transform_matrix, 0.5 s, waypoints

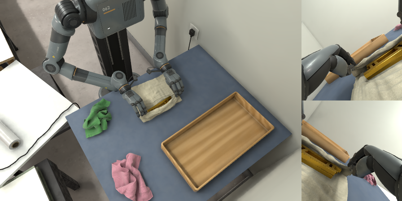R 487 -114 858, 67 3 -75, 75 1 67, 0, tips 17 50 118, 24 56 124, 6 54 123, -13 52 121. L 488 101 856, 66 -3 -75, -75 3 -66, 0, tips 16 -48 120, 24 -58 125, 6 -57 124, -13 -52 121. Base. Camera 984 -365 1938, -43 26 -87, 54 84 -1
right matrix: -0.025 0.746 0.665 0.487 1.000 0.008 0.028 -0.114 0.016 0.666 -0.746 0.858; gripper: 0.000; thumb: 0.017 0.050 0.118; index: 0.024 0.056 0.124; middle: 0.006 0.054 0.123; ring: -0.013 0.052 0.121
left matrix: -0.042 -0.750 0.660 0.488 -0.999 0.028 -0.031 0.101 0.005 -0.661 -0.751 0.856; gripper: 0.000; thumb: 0.016 -0.048 0.120; index: 0.024 -0.058 0.125; middle: 0.006 -0.057 0.124; ring: -0.013 -0.052 0.121
base: 0.000 0.000 0.000

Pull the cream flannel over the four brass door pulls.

right matrix: -0.019 0.737 0.675 0.484 1.000 0.000 0.028 -0.114 0.020 0.675 -0.737 0.857; thumb: 0.021 0.066 0.110; index: 0.023 0.040 0.117; middle: 0.006 0.049 0.121
left matrix: -0.041 -0.740 0.671 0.486 -0.999 0.029 -0.030 0.102 0.003 -0.672 -0.740 0.855; thumb: 0.022 -0.072 0.105; index: 0.023 -0.036 0.115; middle: 0.006 -0.047 0.120
